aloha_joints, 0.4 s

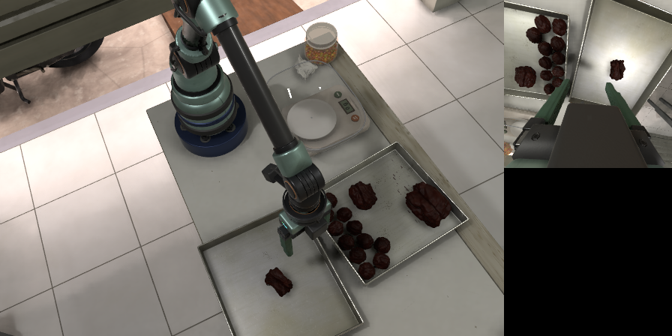R joints 38 23 110 47 -3, 316 -245 104, 0 0 -100, -58 -82 0, 70. Camera 413 -535 929, -26 42 -87, 93 35 -11
[0.661, 0.396, 1.920, 0.825, -0.046, 0.88]

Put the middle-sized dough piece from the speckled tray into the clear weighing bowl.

[0.398, 0.372, 1.948, 0.827, 0.443, 0.88]
